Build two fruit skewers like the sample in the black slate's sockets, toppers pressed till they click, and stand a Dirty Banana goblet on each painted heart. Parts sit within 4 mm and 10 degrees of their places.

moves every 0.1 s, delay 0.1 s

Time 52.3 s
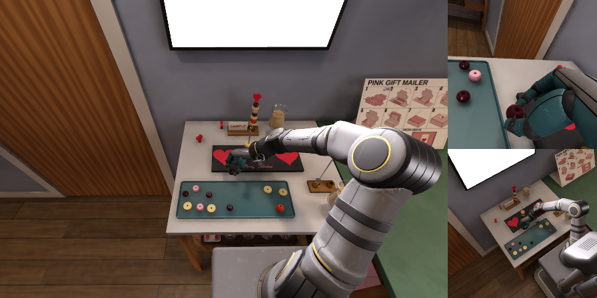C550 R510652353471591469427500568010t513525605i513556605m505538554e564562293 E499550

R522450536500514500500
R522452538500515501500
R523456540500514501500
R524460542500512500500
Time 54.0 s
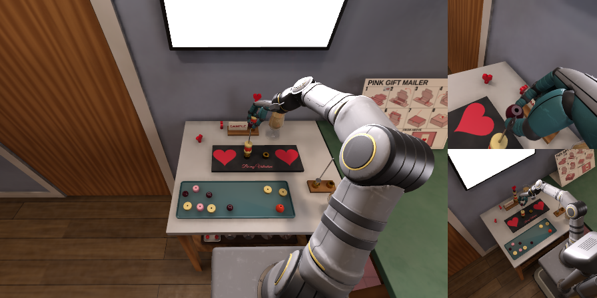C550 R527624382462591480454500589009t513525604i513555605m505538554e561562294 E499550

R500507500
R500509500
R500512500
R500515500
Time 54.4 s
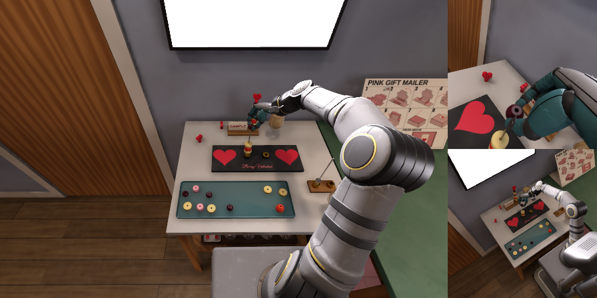C550 R527627382462591481454500589009t513525604i513555605m505538554e561562294 E499550

R500523500
R500530500
R500535500
R500535500
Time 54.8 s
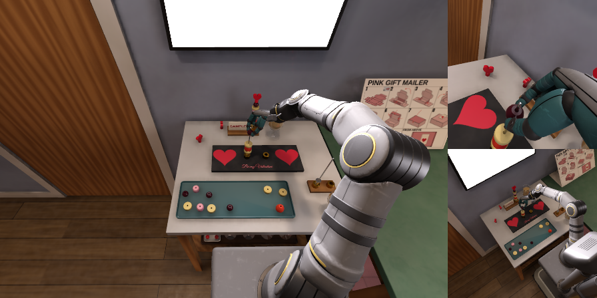C550 R527635382462590480454500589009t513525604i513555605m505538554e563564296 E499550

R501529500
R500522500t501505499i500495499
R501513500t500502500i500498500
R500508500t500499500i500501500
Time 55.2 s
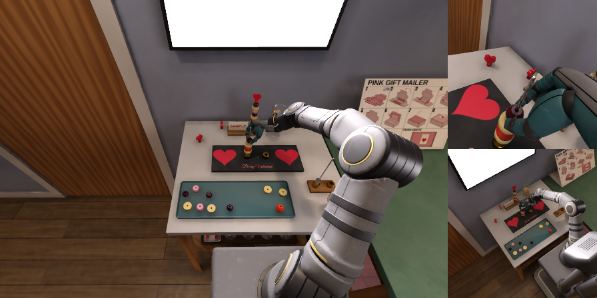C550 R527645382462590480454500589009t513525604i513555605m505538554e565568300 E499550

Rt500499500
Rt500498500i500502500
Rt500498500i500502500
Rt500496500i500504500
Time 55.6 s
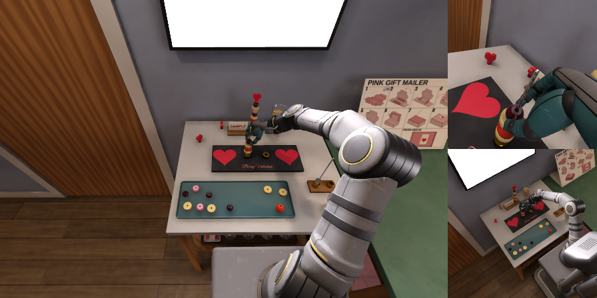C550 R527647382462591481454500589012t513523605i513557605m505538554e566569300 E499550

Rt500495500m500500502
Ri500502500m500499504
R502499500i500501500m500499506
R510498503t500497500i500503500m500499506
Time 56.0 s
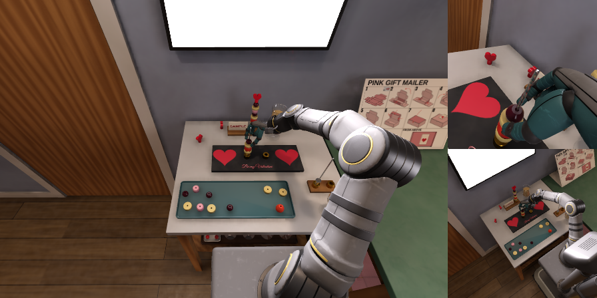C550 R527647382462591481454500589018t513518605i513560605m505537557e566569300 E499550

R520498504501499500500
R526499496501498500500
R527500483500498500500m500500501
R520501465500497500500
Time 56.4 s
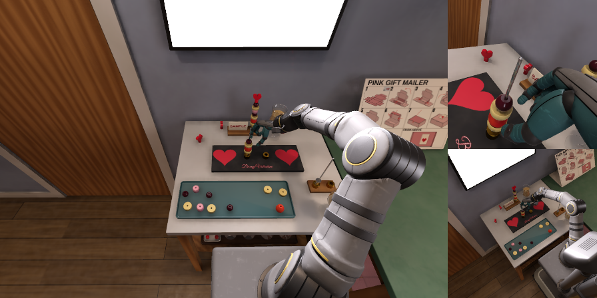C550 R533646382463591481453499588021t513516605i513563605m505536562e567569300 E499550

R510503451500496500500
R494506445500495500500
R478509448499495500500
R461511459499495500500
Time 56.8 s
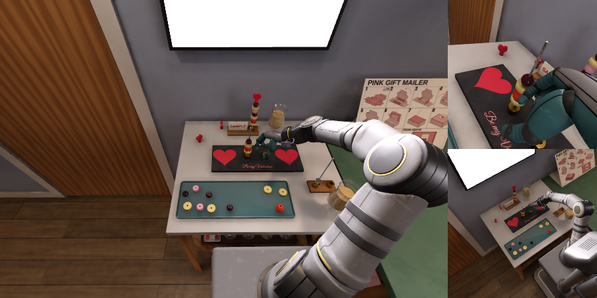C550 R535648366463591480450499586022t513516605i513563605m505536562e570564291 E499550

R449511470499495500500
R442511479499495500500
R439510484499495500500
R438510486500496500500
